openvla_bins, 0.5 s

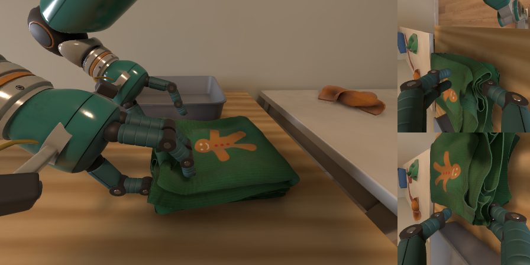R -59 -30 315, 74 59 34, -67 70 25, 40, tips 0 -29 145, 12 28 146, -12 28 146. L -38 57 191, 72 51 47, -68 66 32, 41, tips 0 29 145, 12 -28 146, -12 -28 147. Base. Head -29 34. Camera 236, 0 -83 -56

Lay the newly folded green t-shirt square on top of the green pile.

110 130 126 127 123 135 80 128 128 128 128 128 128 128 128 128 110 129 126 126 124 134 82 128 128 128 128 128 128 128 128 128 128 128 128 128 128
